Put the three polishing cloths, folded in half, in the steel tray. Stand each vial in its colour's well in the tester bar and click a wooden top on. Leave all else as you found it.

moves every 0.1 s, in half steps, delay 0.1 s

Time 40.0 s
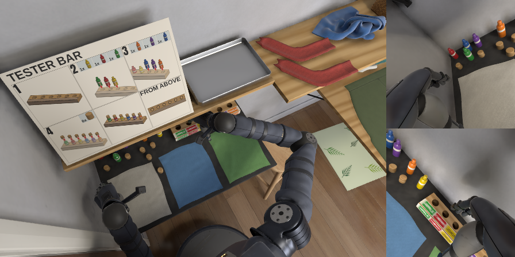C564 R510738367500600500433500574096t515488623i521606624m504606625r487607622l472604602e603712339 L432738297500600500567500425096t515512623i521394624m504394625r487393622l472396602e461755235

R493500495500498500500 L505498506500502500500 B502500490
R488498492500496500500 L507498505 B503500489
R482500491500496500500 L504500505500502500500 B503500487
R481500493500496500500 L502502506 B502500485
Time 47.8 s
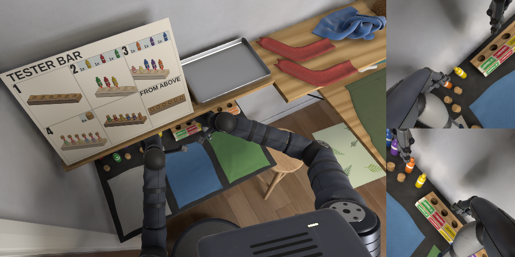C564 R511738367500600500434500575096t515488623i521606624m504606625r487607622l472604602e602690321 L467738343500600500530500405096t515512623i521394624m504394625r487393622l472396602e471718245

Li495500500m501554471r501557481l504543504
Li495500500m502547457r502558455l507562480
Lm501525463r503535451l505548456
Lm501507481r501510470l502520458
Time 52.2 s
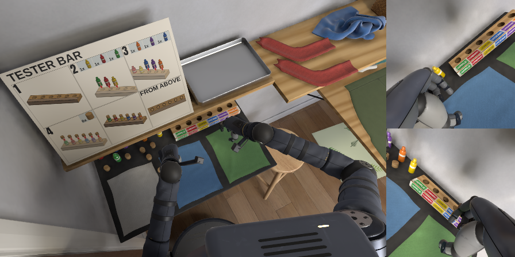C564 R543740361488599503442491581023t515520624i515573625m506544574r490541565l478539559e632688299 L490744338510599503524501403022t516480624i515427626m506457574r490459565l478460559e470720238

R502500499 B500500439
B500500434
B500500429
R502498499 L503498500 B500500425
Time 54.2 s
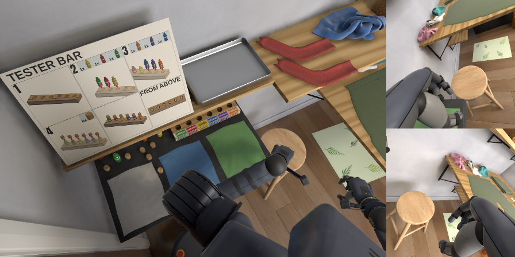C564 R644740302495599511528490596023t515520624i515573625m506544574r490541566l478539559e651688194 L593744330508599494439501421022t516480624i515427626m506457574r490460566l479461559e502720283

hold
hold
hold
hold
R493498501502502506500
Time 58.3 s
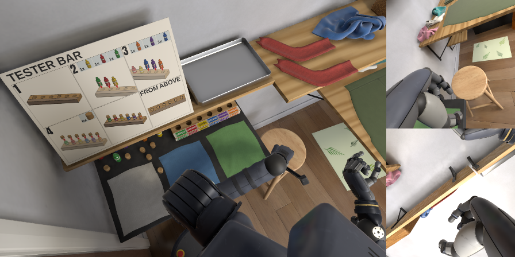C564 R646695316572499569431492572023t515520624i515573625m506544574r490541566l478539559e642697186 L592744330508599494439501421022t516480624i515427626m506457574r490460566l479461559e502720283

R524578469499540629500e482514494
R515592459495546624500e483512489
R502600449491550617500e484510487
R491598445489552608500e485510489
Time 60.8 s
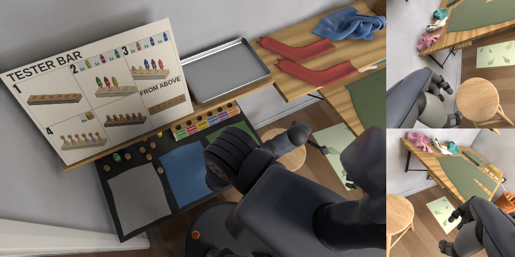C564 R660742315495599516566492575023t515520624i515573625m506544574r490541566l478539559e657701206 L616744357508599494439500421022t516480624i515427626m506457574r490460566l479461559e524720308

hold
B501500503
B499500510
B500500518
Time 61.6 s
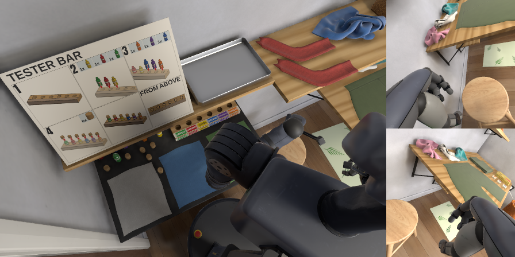C564 R656742329494599515558491581023t515520624i515573625m506544574r490541566l478539559e665701222 L608744366509599495448501415022t516480624i515427626m506457574r490460566l479461559e523720309

B500500549
R498500501 L498500501 B500500554
B500500559
R498500501 B500500564
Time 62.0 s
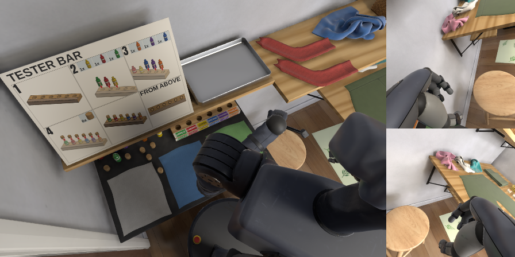C564 R645742341491599514546491589023t515520624i515573625m506544574r490541566l478539559e669701235 L592744371510599497460501408022t516480624i515427626m506457574r490460566l479461559e517720305

B500500568
B500500572
B500500575
B500500578
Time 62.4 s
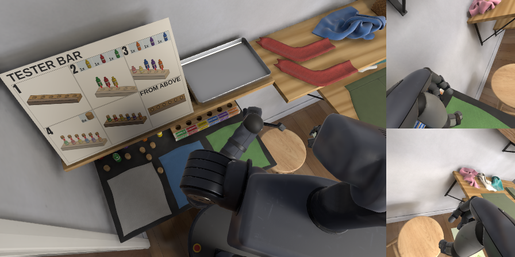C564 R624742358489599512525491596023t515520624i515573625m506544574r490541566l478539559e671701259 L566744376510599499481501402022t516480624i515427626m506457574r490460566l479461559e508720295

R500500500500498500500 B500500580
L499500498 B500500581
B500500582
B500500583
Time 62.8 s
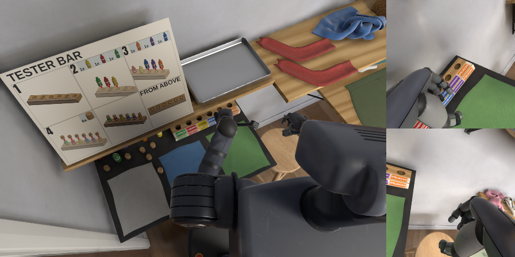C564 R594742372486599508497491600023t515520624i515573625m506544574r490541566l478539559e665701293 L533744373510599502509501400022t516480624i515427626m506457574r490460566l479461559e499720277

B500500582
B500500581
B500500580
B500500578
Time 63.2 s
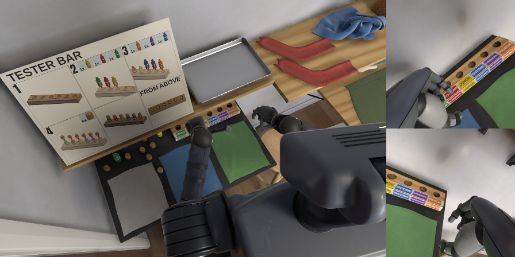C564 R568742377484599505475491596023t515520624i515573625m506544574r490541566l478539559e656701312 L508744364510599504531501405022t516480624i515427626m506457574r490460566l479461559e496720265

B500500575
B500500572
B500500568
B500500564
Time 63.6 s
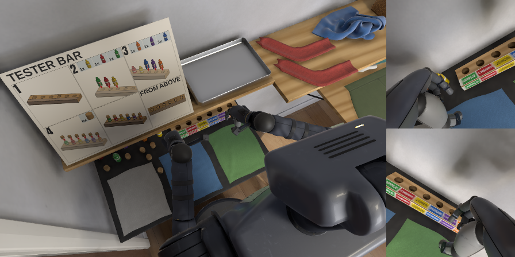C564 R537742375484599501451491587023t515520624i515573625m506544574r490541566l478539559e637701337 L482744347508599506554501416022t516480624i515427626m506457574r490460566l479461559e496720247

B500500559
B500500554
B500500548
B500500542
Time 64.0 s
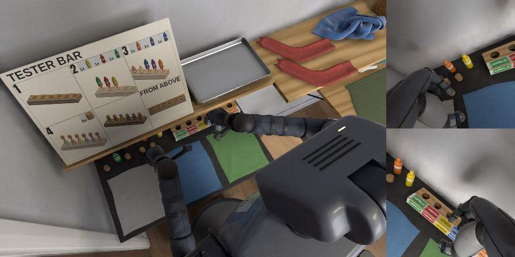C564 R517742369484599498437491577023t515520624i515573625m506544574r490541566l478539559e622701349 L468744333507599507567501426022t516480624i515427626m506457574r490460566l479461559e499720236

L501500502 B500500536
B500500530
R503500500500502500500 B500500524
B500500517
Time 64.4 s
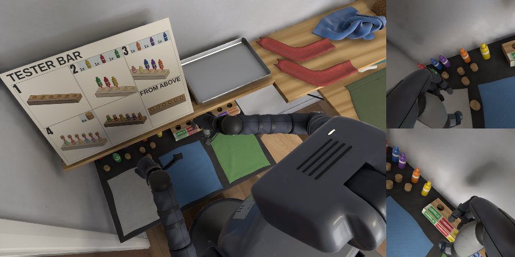C564 R507742365484599496430491571023t515520624i515573625m506544574r490541566l478539559e613701355 L461744324506599508574501433022t516480624i515427626m506457574r490460566l479461559e501720230

L501500502 B500500509
B499500501
B493500487
B482501470
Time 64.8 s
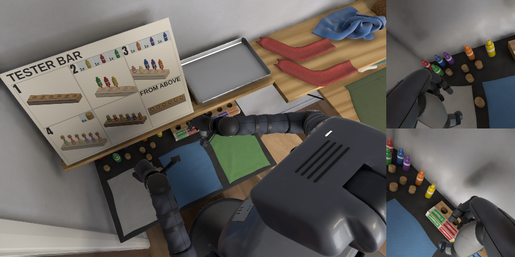C564 R507742364484599496430492571023t515520624i515573625m506544574r490541566l478539559e613701354 L461744323507599508575500433022t516480624i515427626m506457574r490460566l479461559e502720230

R506498498 L504496499 B473501453
R510494497 B467502444
R507496496 L506496498 B463502439
B464502441
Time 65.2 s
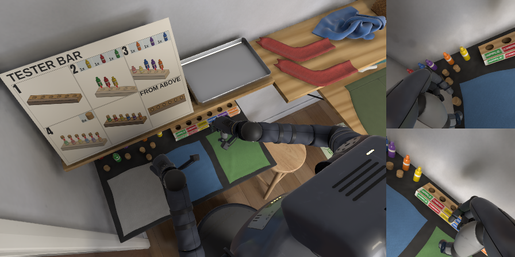C564 R536742360484599499443491582023t515520624i515573625m506544574r490541566l478539559e638701333 L484744328507599507562501422022t516480624i515427626m506457574r490460566l479461559e508720229

R497500500 B470502449
B478501462
R495502504 L496502501 B487501481
hold
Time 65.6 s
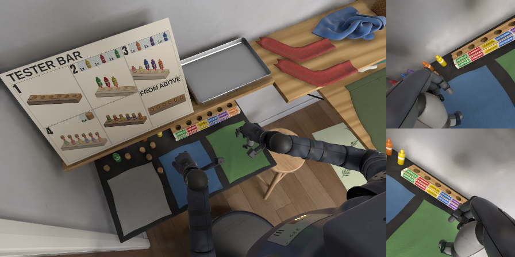C564 R555742354483599501453491588023t515520624i515573625m506544574r490541566l478539559e654701315 L500743328508599506553501415022t516480624i515427626m506457574r490460566l479461559e512720228

R493502504
hold
R500500500
hold
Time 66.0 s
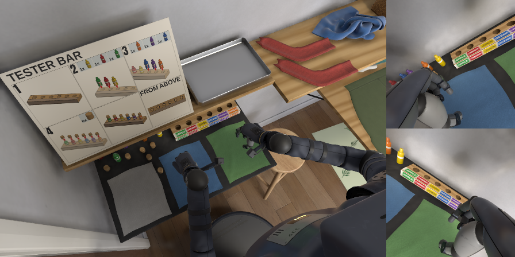C564 R554742355484599501453491588023t515520624i515573625m506544574r490541566l478539559e653701316 L499744329508599506553501415022t516480624i515427626m506457574r490460566l479461559e512720228

hold
hold
hold
R485504494 L489502496500502500500e484498493 B500500500
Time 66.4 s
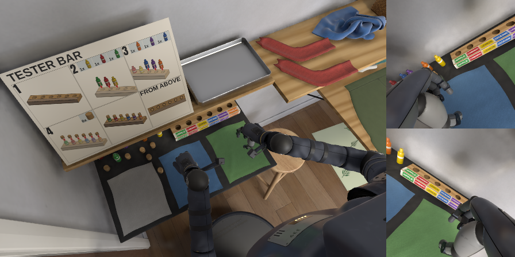C564 R554742355484599501453491588023t515520624i515573625m506544574r490541566l478539559e653701316 L499744328508599506553501415022t516480624i515427626m506457574r490460566l479461559e511720228

R469508484497502500500 L481504490502504499500e464496485
R454512476496504498500 L470508486502506499500e448494478
R443514472496504495500 L463512484500508497500e449492477
R437514472495504497500 L460514484500508497500e459492477
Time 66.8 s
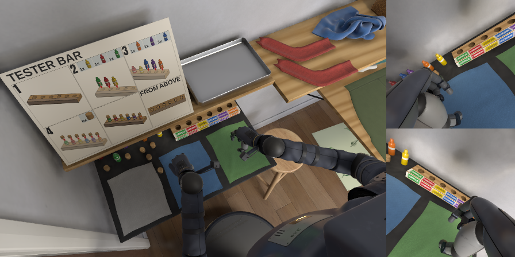C564 R547744351485599499455494589023t515520624i515573625m506544574r490541566l478539559e647705315 L494745326509599506550501413022t516480624i515427626m506457574r490460566l479461559e504719225

R438516473496504498500 L462512482500508497500
R442516471496504498500 L462512482500508497500
R442516471496504498500 L462514482500508497500
R444524474496504498500 L466522484502506499500
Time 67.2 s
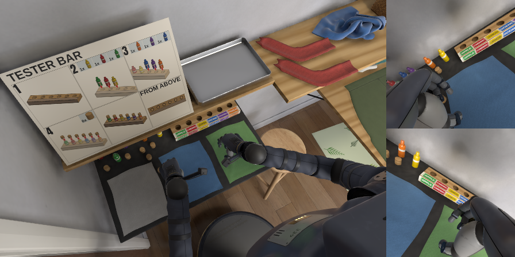C564 R533747345486599496457498590023t515520624i515573625m506544574r490541566l478539559e631711312 L486748323512599506544500410022t516480624i515427626m506457574r490460566l479461559e496717220

R452534477 L471530488502504499500
R463542481499500498500 L478540492
R473544486e475504492 L485544494500502500500
R482536491 L492536496
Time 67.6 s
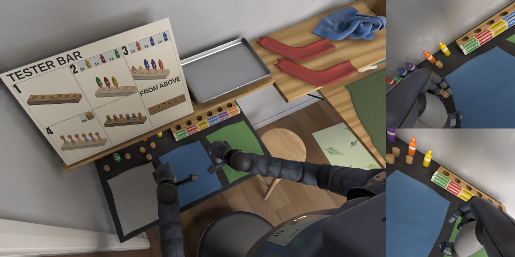C564 R522757339488599494459500591023t515520624i515573625m506544574r490541566l478539559e619714308 L479757320513599506541500409022t516480624i515427626m506457574r490460566l479461559e492715215

R488526495 L495526497
R493514495 L497514497
L499504498
hold
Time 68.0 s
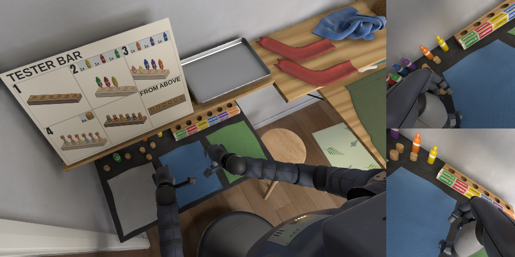C564 R520760339488599494458500591023t515520624i515573625m506544574r490541566l478539559e617715307 L478761320513599506541500409022t516480624i515427626m506457574r490460566l479461559e492715215

hold
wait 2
R500504500 L500504500
R500508500 L500508500
R500512500 L501512502
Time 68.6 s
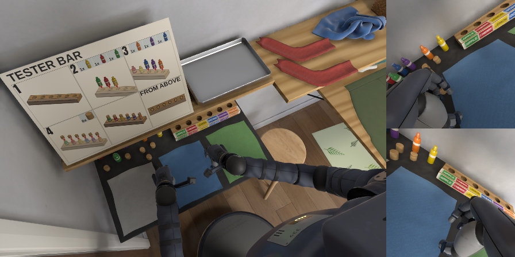C564 R520761339488599494458500591023t515520624i515573625m506544574r490541566l478539559e617715307 L478761320513599506541500409022t516480624i515427626m506457574r490460566l479461559e492715215

R500514500 L501516502
R500516500 L500516500
R500518500 L500516500
R500516500 L500516500
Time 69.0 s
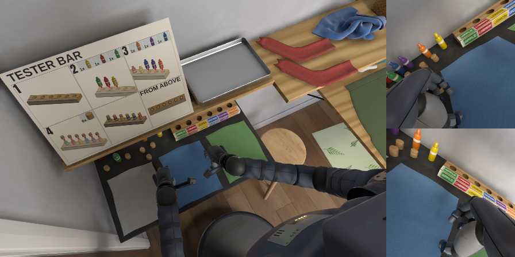C564 R520765339488599494458500591023t515520624i515573625m506544574r490541566l478539559e617715307 L479764320513599506541500409022t516480624i515427626m506457574r490460566l479461559e492716215

R500516500 L500516500
R500516500 L500514500
R500512500 L500514500
R500510500 L499510498
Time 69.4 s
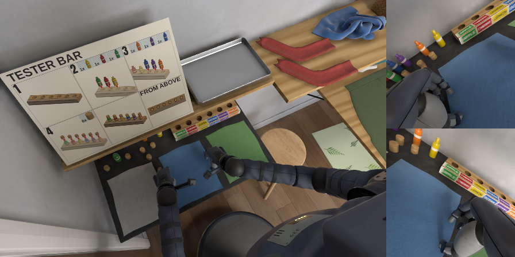C564 R520768339488599494458500591023t515520624i515573625m506544574r490541566l478539559e617715306 L479768320513599506541500409022t516480624i515427626m506457574r490460566l479461559e493716216

R500508500 L500506500
hold
hold
Rt500504500i500495500 Lt500496501i500506500
L499506498
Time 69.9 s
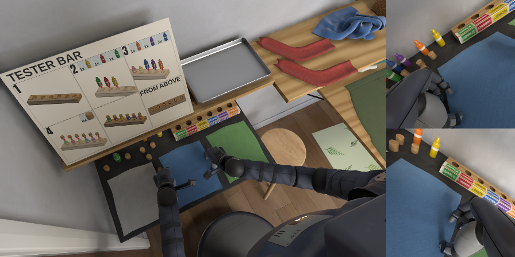C564 R520769339487599495458500591023t515520624i515573625m506544574r490541566l478539559e617715306 L479768320512599506541501409022t516480624i515428626m506457574r490460566l479461559e493716216

Ri500495500 Li500506500
Rt500505500i500494500 Lt500493499i500506499
Rt500505500i500493500 Lt499492499
Rt500505500i500493499 Lt500490498i501509498
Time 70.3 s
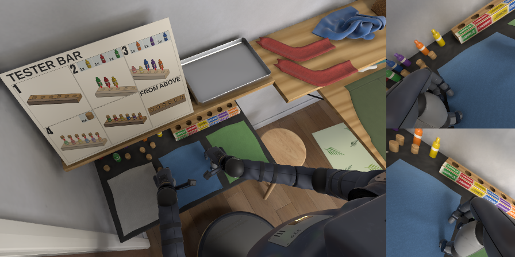C564 R520768339487599495458499591019t515523625i515572626m506544574r490541566l478539559e617715306 L479768320513599506541500409019t516478625i515432626m506457574r490460566l479461559e493716216

Rt500505500i500497499 Lt501476493i503522493m500500497r500499498l500500498
Rt500507498i501489497 Lt503463486i506532485r500500497
Rt501521494i503477493m500500497r500500498l501500498 Lt503467486i505527486m500500497r500500497l501500497
Rt504532487i506468486r500500497 Lt502480492i503516493m500500497r500500497
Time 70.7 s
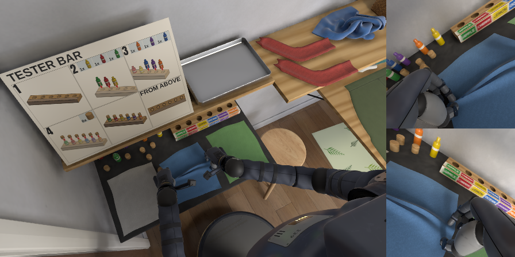C564 R520769339487599494458500591012t515526624i516563624m506544574r490541566l478539559e617715306 L478769320513599506541500409000t516463621i517448621m506457572r490460564l479461558e493716216

Rt503530487i505474487m500500497l501500497 Lt501486495i502511496m500500497r500500497l501499497
Rt502519492i503484493m500500497r500500497 Lt501490497i501507498m500500497r500500497
Rt502513496i502490497m500500497r500500497l500500498 Lt500494499i500504499m500500497r500500497l500500498
Rt501507498i501494499m500500497r500500497l500500498 Lt500497500i500501500m500500497r500499497l500500498
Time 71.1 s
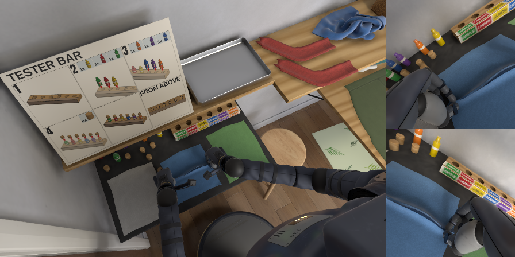C564 R520769339487599494458500591000t516537622i518552622m506544569r490541561l479540556e617715305 L479769320513599506541500409000t516463622i517448622m506457568r490460560l479460554e493716216

Rt500505499i500497500m500500497r500500497l500500498 Lt500499500i500500501m500500497l500500498
Rt499503500i499499501m500500497l500501498 Lt500500501i500498501m500499498l500499499
Rt499501500i499500501m500500497r500501497l500501498 Lt499501501i499498501m500499500r499499500l500499500
Rt500501500i500501501r499501499 Lt499502501i499498501m500500502r500499502l500500502
